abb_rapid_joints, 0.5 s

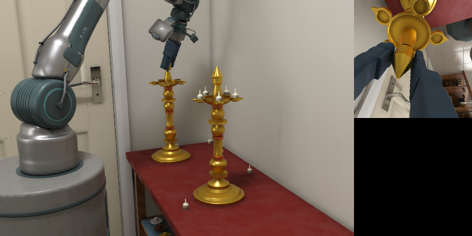R joints -29 31 74 19 82 -113, 507 361 366, -26 23 -94, -66 -75 0, 29. Torso joints 127. Base. Camera -44 -1100 520, 36 90 -22, 92 -38 -3
MoveAbsJ [-29.4,31.4,73.6,19.2,82.3,-113.3], vmax, fine, tool0;
g_MoveTo 29.2;
Set_torso [127.3];
Set_base [0.0,0.0,0.0];

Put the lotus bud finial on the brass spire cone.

MoveAbsJ [-29.3,32.1,72.5,19.2,82.8,-113.4], vmax, fine, tool0;
g_MoveTo 19.7;
Set_base [0.2,0.0,0.0];
